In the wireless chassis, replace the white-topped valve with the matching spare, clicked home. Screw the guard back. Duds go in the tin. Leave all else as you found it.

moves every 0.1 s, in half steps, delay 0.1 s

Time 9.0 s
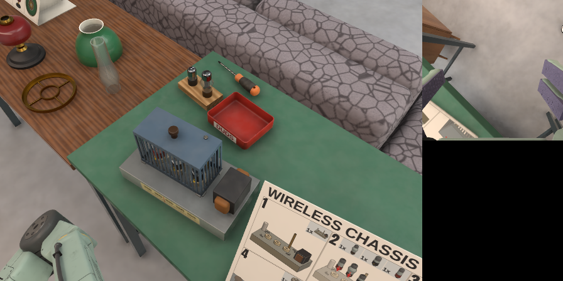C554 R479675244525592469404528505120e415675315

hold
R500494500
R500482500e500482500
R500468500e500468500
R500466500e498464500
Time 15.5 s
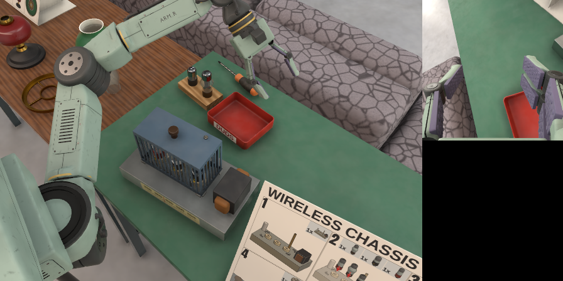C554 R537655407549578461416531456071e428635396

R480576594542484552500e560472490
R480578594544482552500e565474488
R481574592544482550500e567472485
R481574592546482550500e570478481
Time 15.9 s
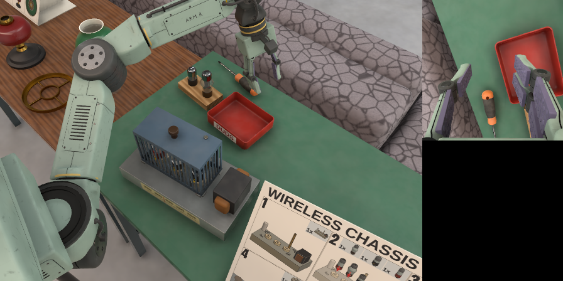C554 R532671426519598491413513452058e441629394

R481572592547482548500e576492484
R482564584544484542500e569502487
R484556574539488537500e563508486
R487538553528492525500
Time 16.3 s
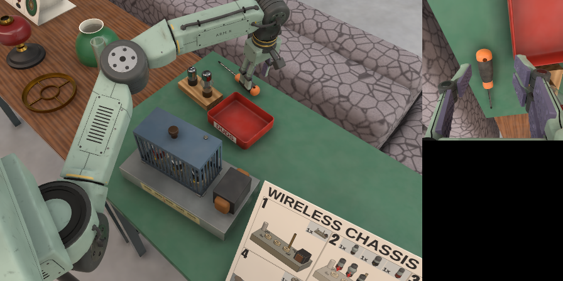C554 R529685443489597520417501445058e455630391

R492524533519494517500
R497512516511496508500
R499504506506498503500
R500500500
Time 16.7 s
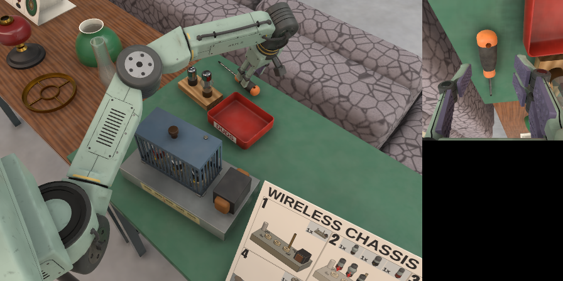C554 R528688448480594527418500442058e459631390

hold
hold
hold
R500502500
hold
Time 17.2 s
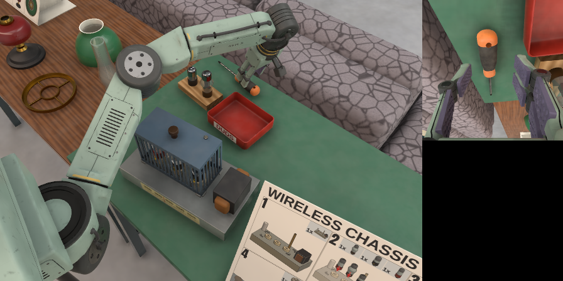C554 R528688448480594528418500442058e459631390

hold
hold
R501516508500498500500
R499532516500496500500
R499542518
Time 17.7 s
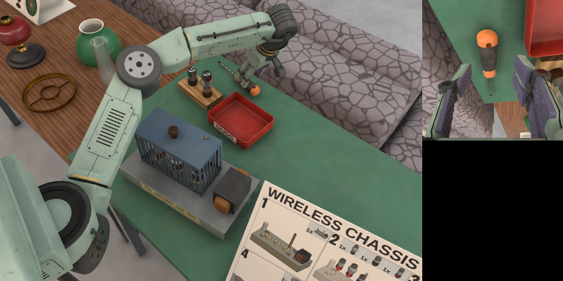C554 R528690449480594528419500441058e460633390

R497538518500498500500
R496534513500498500500
R496532512
R494530509
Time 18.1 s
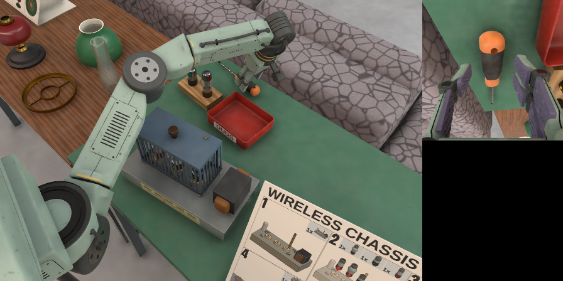C554 R527698452479594527420500440058e461638392

R494526509
R495514505e498502502
Re500498500
hold
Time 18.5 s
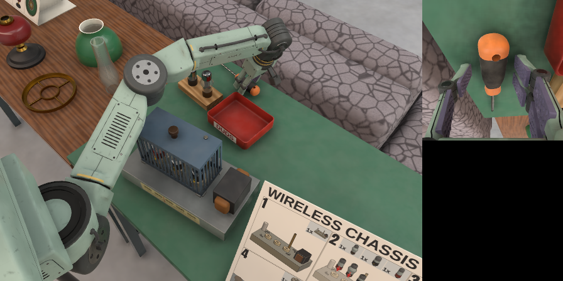C554 R526702454479594527420500440058e460639392

hold
R500500500500500500460
R500500500500500500460
R500500500500500500460
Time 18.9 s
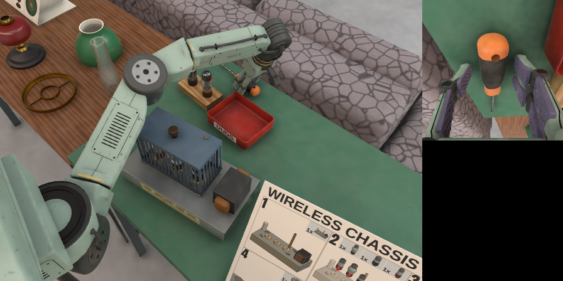C554 R526702453479594527420500440054e460639392

R500500500500500500460
R502500500500500500460
R502502500500500500461
hold
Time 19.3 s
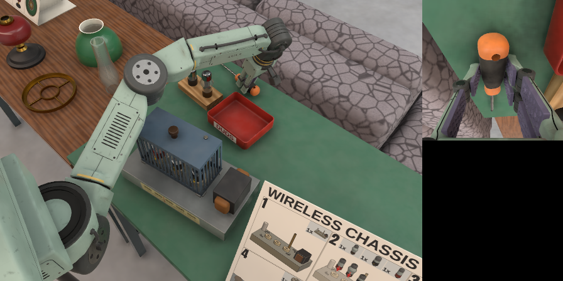C554 R526702453479594527420500440033e461639392

hold
hold
hold
R500498500
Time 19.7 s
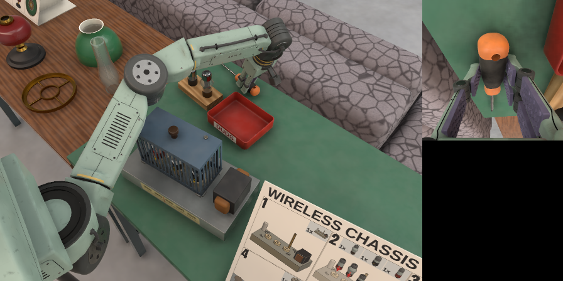C554 R526702453479594527420500440032e461639392

R500484500
R500462500
R500436500
R500418500e509464485
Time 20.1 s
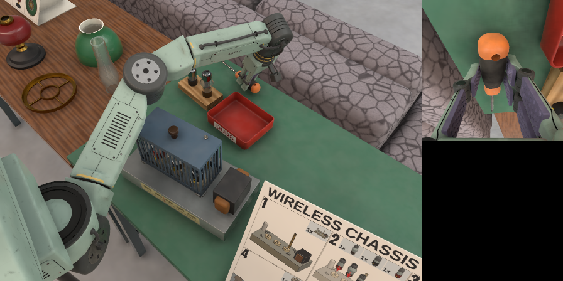C554 R526695453480594527420500440032e461637391

R500410500e513460482
R500408500e515464480
R500426500e515474482
R500454500
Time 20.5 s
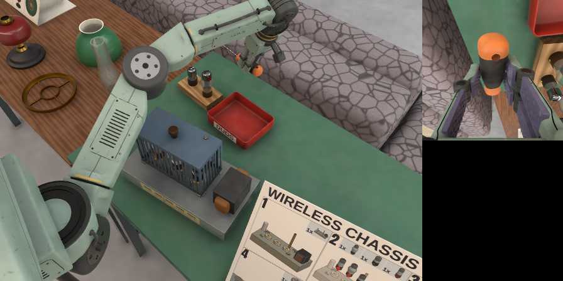C554 R526677453480594527420500440032e463629388

R500478502
hold
hold
hold
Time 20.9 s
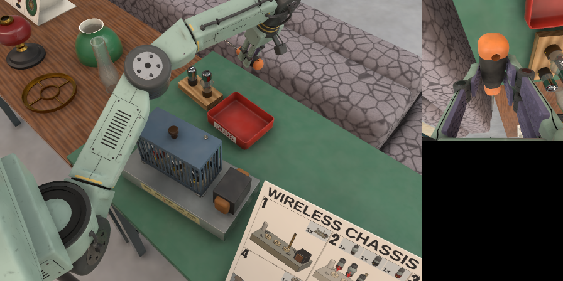C554 R526675453479594527420500440032e464629387

R496486485497500495500
R491468468492500489500
R486444449487500480500
R483430432482500473500e415466510
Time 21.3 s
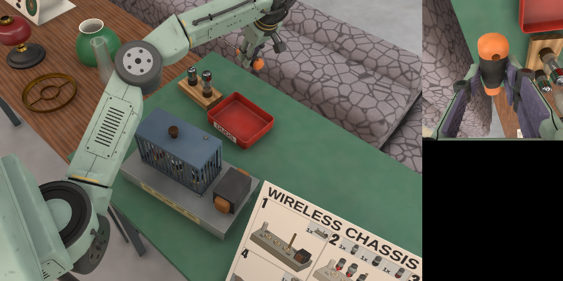C554 R525669448487596523420503440032e456624388

R482420422479500470500e409480511
R479414419477500470500e415492512
R477414415475500469500
R474418415471502469500
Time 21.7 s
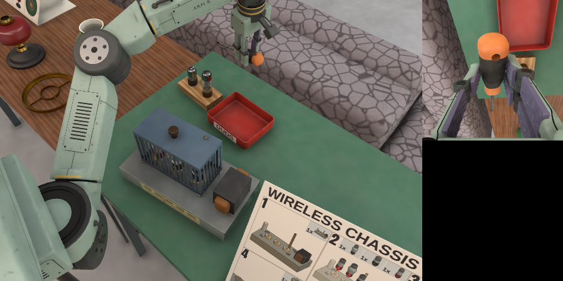C554 R521652431509599508422512439032e438620390

R470424412466502470500
R462426409462502469500e423506501
R458432408458502471500e427516502
R454434407454502470500e426526504
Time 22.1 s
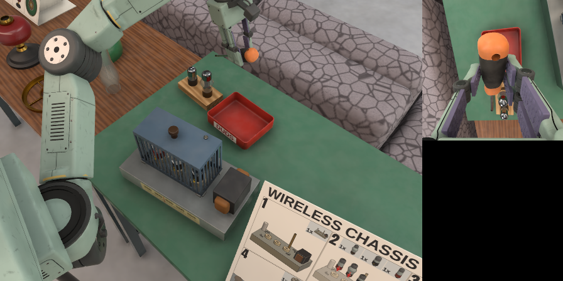C554 R514637412530594485424514437032e422621390

R452436407452502470500e428538506
R451436407450502470500e424546504
R449436406450504470500e430556505
R448438408450504471500e433558501
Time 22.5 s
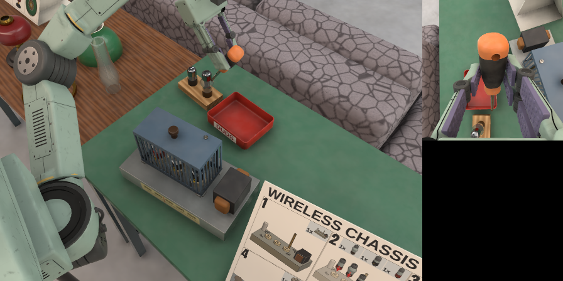C554 R504624393548576456426509434032e407630391

R447436406450502471500e442578507
R449442415452502472500e458596511
R457468430459502477500e473608514
R466496446466504482500e484608512
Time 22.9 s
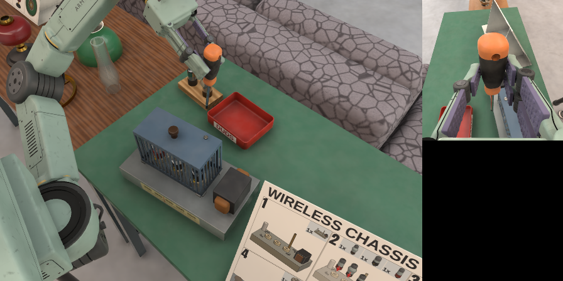C554 R494614376560549436426502432032e397647392

R481518468482504489500
R492528487491502494500
R498522498
hold
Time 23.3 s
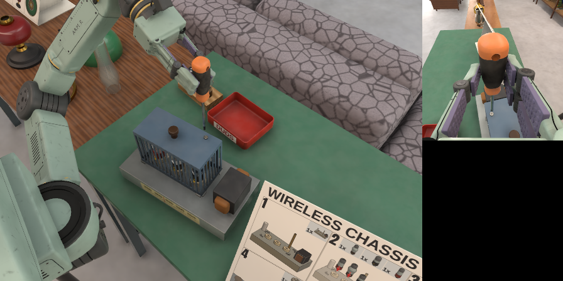C554 R492618372561540432426500433032e395659393

hold
hold
R500508500
R502518502498502500500
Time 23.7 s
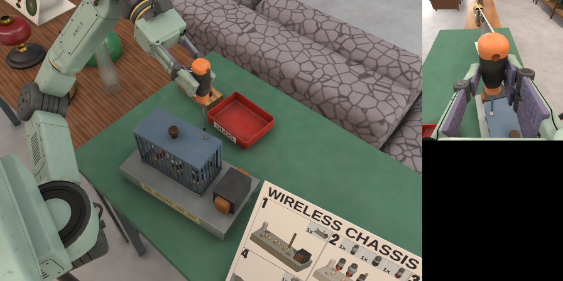C554 R492619372561540432426500433032e395659393

R504522503
R504520503498504500500
R500512500
hold
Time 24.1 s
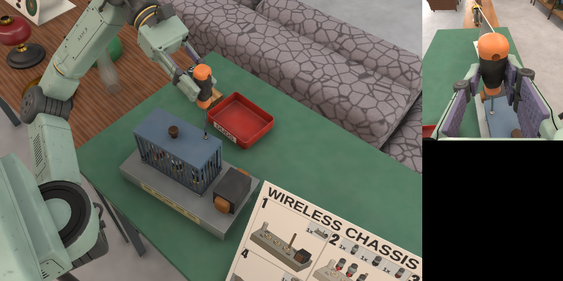C554 R492622372560539430424499435032e395663393

R500500500
hold
hold
R500504500
R500508502
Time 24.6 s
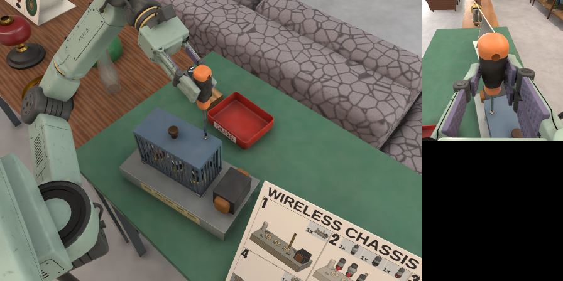C554 R492623372560539430424499435032e395663393

R502510502
R502508500
R500506500
hold
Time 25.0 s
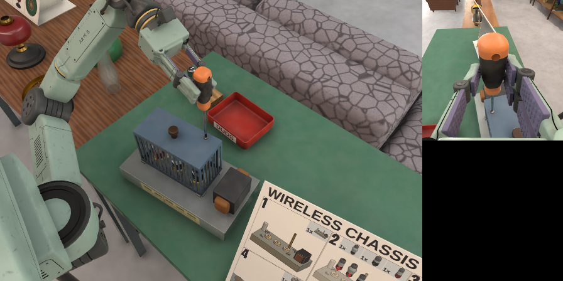C554 R492624372560539430424499435032e395664393

hold
hold
R500504498502486500500
R500504498502474500500
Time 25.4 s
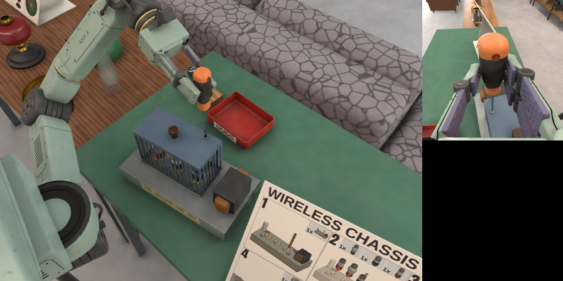C554 R492624372562538432426499433032e394664392

R498504498502464500500
R498504498500460502500e431492462
R498504498500456502500
R499504496502456502500
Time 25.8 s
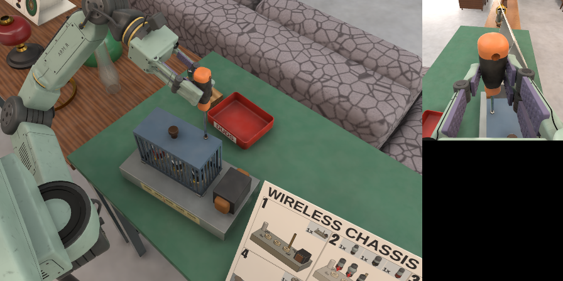C554 R492624372579538451447499415032e380664385

R499504496502458502500
R499504496502458502500
R499504496502458502500e433458438
R499504496502458502500e428434421
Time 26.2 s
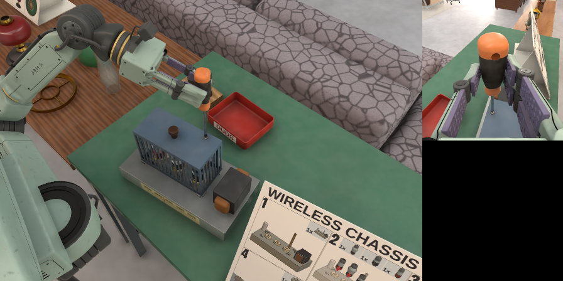C554 R491624371590537477475499403032e367659374

R500504498499464504500e436422419
R500500498499472504500e453426427
R500484498499484504500
R502468502502494502500e499456484
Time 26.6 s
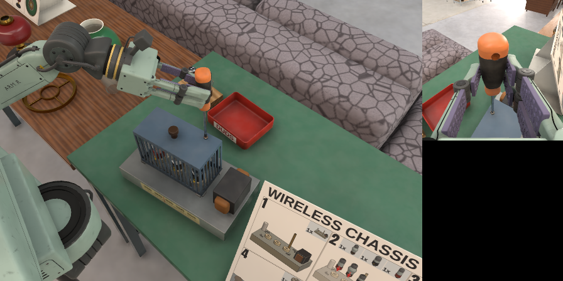C554 R492623370592538495495499400032e358645361

R510474514506500503500
R524494528510500502500
R541524547518502503500
R554546564524504504500
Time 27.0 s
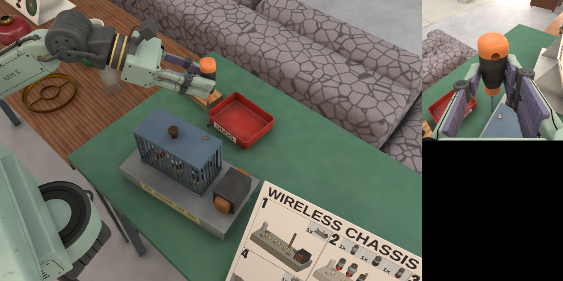C554 R496622376591541498495506400032e362640364

R563562573527506509500
R568570582529508511500e552488551
R565572588528510517500
R558572591527512523500
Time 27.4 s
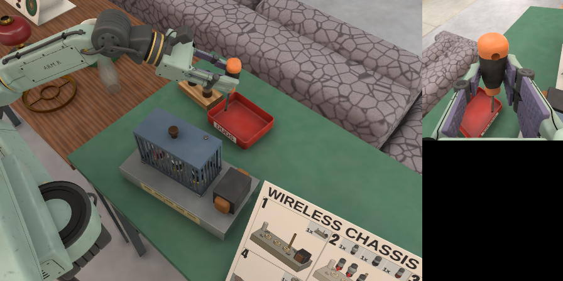C554 R509635392588548500487524404032e373639376

R554574590525514531500
R549576593522516536500
R545576595520520540500e601476549
R543576594517522541500
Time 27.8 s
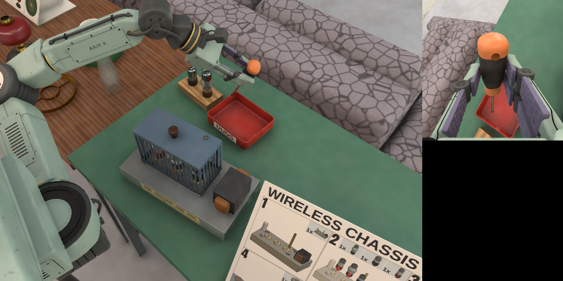C554 R520651411574568498467533411032e392636387

R543576594517524543500
R541576594517524543500
R537580595518524548500
R529584594522524552500e652486513
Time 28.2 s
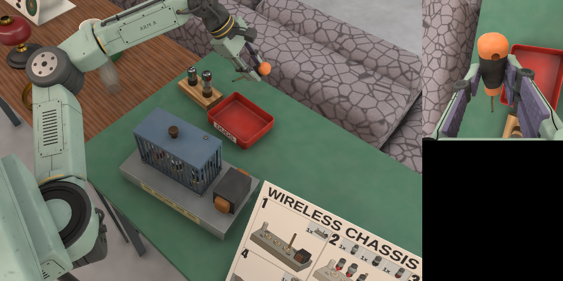C554 R528667431548587495442528423032e420635395

R516584586527520557500e646486500
R502578575532516562500e634490488
R487576565536512565500e620498483
R481566552537510561500e598504482
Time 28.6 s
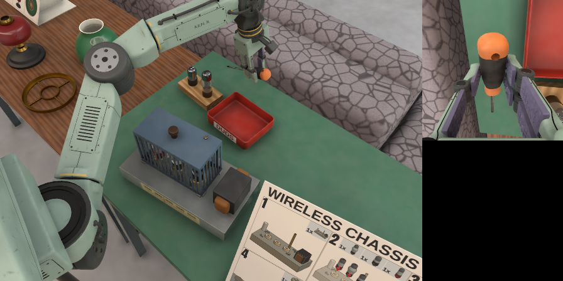C554 R529684447508599510425513436032e448633394

R479560539530508550500e573510486
R486552526520504536500e551514488
R491550515513502522500
R497546508508502511500
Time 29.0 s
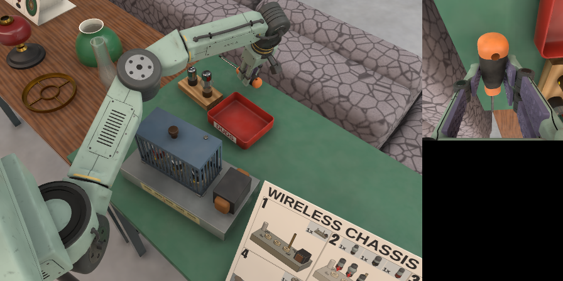C554 R526695453482595526420501440032e460636392

R497540504
R498530502
R500518500
hold
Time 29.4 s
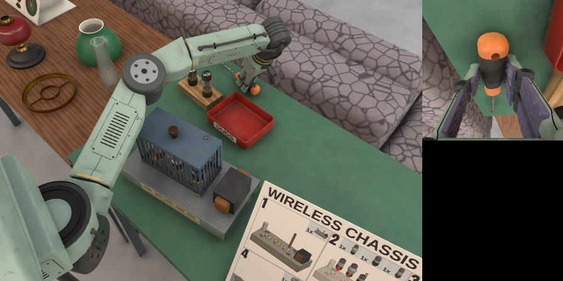C554 R526702454480594527420501440032e459639393

R500500498500500502500
hold
hold
R500500500500500500523
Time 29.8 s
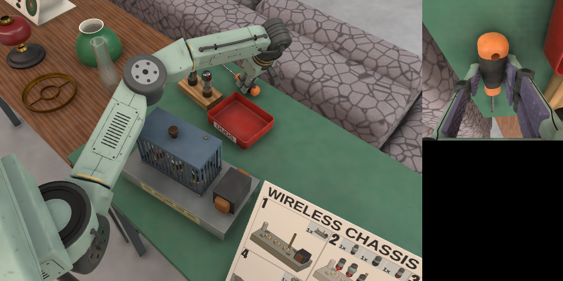C554 R526702453479594527420500440032e460640392

hold
hold
hold
hold
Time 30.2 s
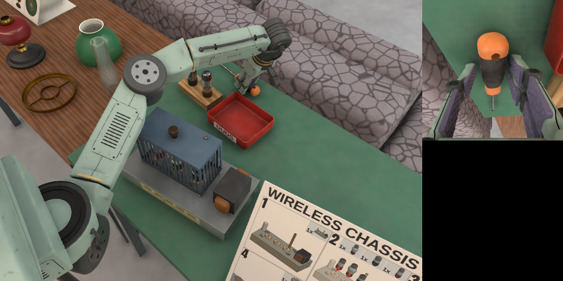C554 R526702453479594527420500440054e460640392

hold
R500498500
R500482498
R503462494500502500500
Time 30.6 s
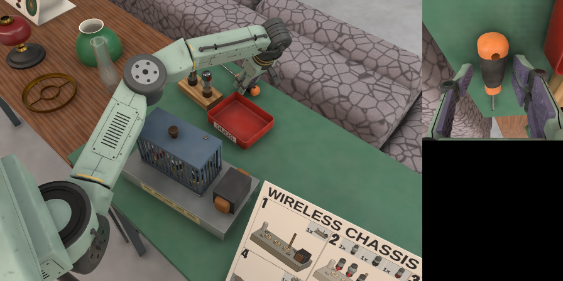C554 R526701453479594527420500440055e460639392

R500446486498510502503
R496438473493522505489e485460491
R485438453486546510500e462452496
R475440433479572515477e441450498
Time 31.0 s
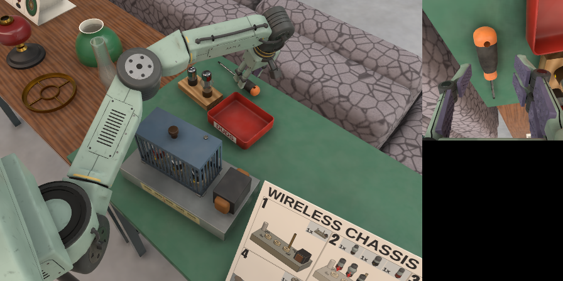C554 R525689447481595526411494455054e456632391

R467446418475590518500e426468506
R462448411473598518482e424480508
R460450408473604518500e426482504
R460452408473604516496e433480499
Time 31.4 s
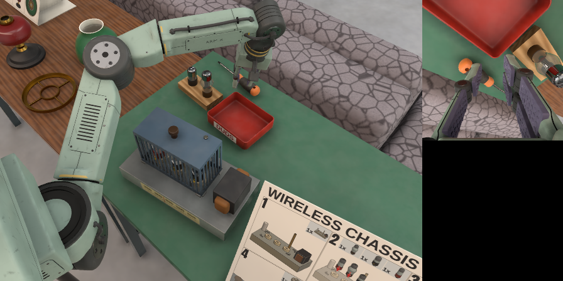C554 R518678430486597521405481523029e440625392

R463452407473604514500e439484498
R463452407475606514500e444488497
R461452406478608513500e448494497
R461452406478608511500e452500498
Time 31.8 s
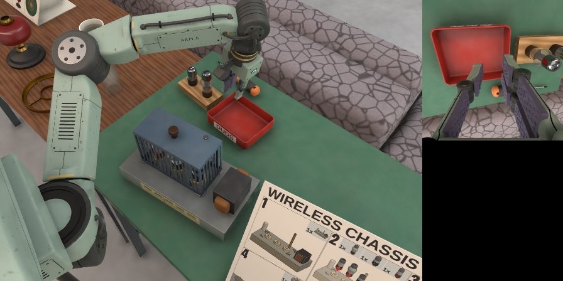C554 R510668411490598515449482584026e428622391

R461450406478608509500e458506499
R462452409481606507500e465514502
R462452409481606503500e473520506
R462452409483606503500e477516504
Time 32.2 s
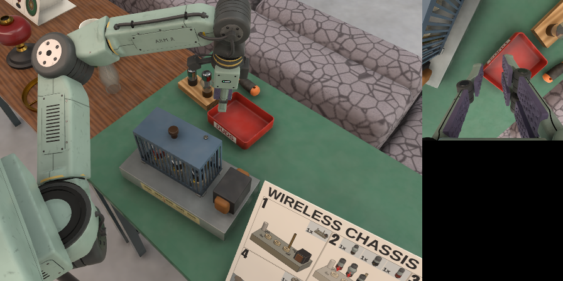C554 R502657391495600508524493597026e419624391

R464452411486604502500e477496494
R465458415486598500500e481496495
R470472426488586498500e479496494
R477492445492566499500e482504499
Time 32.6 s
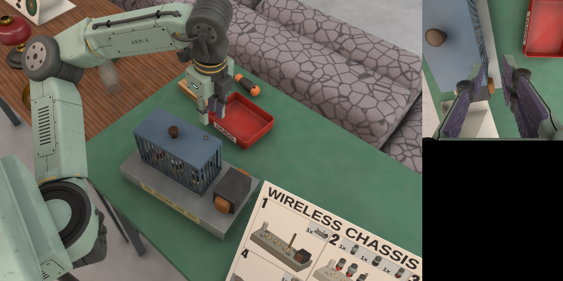C554 R495649374499600502580499559026e414624390

R489512470494536499500e489510502
R496524487496516499500
R498520498
hold
